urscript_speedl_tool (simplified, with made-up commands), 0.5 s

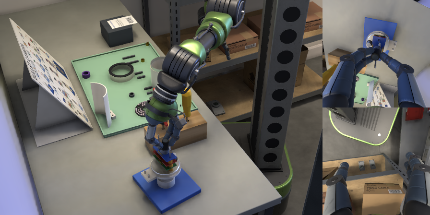R 210 1246 1881, -6 99 -15, -91 -12 -39, 126, tips 0 -75 146, 12 74 147, -12 74 147. L -29 862 909, 3 100 2, -80 4 -60, 11, tips 0 16 146, 12 -13 147, -12 -13 147. Base. Camera 1902, -3 63 77, 100 4 0

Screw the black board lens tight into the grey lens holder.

right: speedl(in_tool([0.000, 0.000, 0.000, 0.00, 0.00, 0.00]), a=5)
right: rq_move(0)
right: set_thumb([0.000, 0.000, 0.000])
right: set_index([0.000, 0.000, 0.000])
right: set_middle([0.000, 0.000, 0.000])
left: speedl(in_tool([0.001, 0.000, 0.000, 0.00, 0.01, 0.30]), a=5)
left: rq_move(222)
left: set_thumb([0.000, 0.011, 0.002])
left: set_index([0.000, -0.010, 0.001])
left: set_middle([0.000, -0.009, 0.002])
set_base([0.000, 0.000, 0.000])
